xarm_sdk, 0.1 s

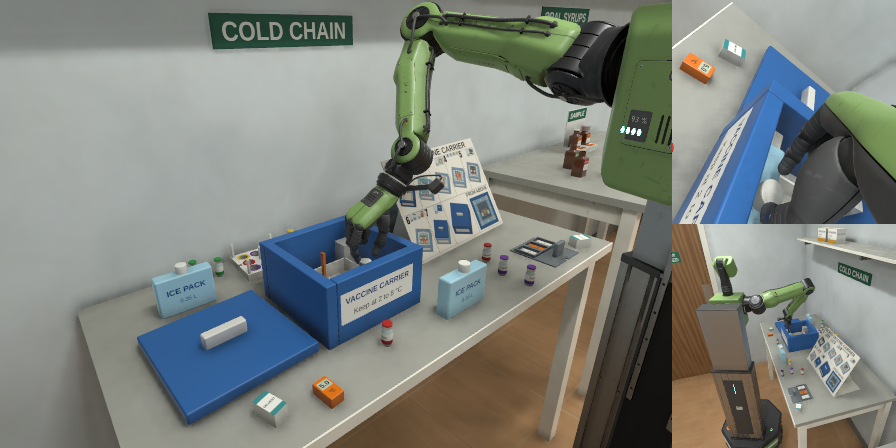R 402 -321 157, 4 -13 -99, 97 24 0, 17, tips 16 24 124, 16 68 125, 7 44 74, -10 40 65. Base. Camera 678 399 548, -26 -88 -39, -95 30 -4
arm.set_servo_cartesian([402.3, -321.1, 156.6, 179.7, 7.6, 103.7])
arm.set_gripper_position(149)
arm.move_thumb(15.6, 23.9, 123.7)
arm.move_index(15.6, 67.7, 124.8)
arm.move_middle(6.5, 43.6, 73.5)
arm.move_ring(-10.1, 40.2, 65.5)
base.move(0.0, 0.0, 0.0)

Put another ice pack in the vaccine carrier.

arm.set_servo_cartesian([401.7, -322.1, 185.1, 179.6, 7.6, 103.7])
arm.set_gripper_position(161)
arm.move_thumb(14.7, 23.0, 124.1)
arm.move_index(14.6, 70.6, 125.3)
arm.move_middle(6.5, 43.5, 74.8)
arm.move_ring(-10.1, 40.2, 66.2)
base.move(-0.1, 0.0, 0.0)
